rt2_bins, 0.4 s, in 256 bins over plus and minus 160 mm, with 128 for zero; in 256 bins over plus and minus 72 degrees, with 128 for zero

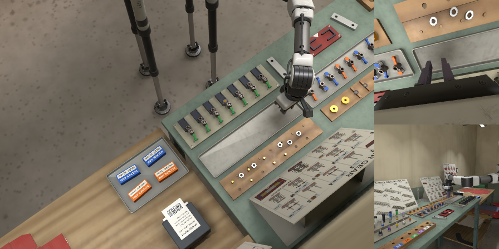R 732 161 913, -1 -1 -100, 22 -98 1, 24. Base. Camera 1161 -326 2236, -36 10 -93, 40 92 -5

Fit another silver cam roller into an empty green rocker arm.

0 183 132 122 128 128 128 199 128 128 128
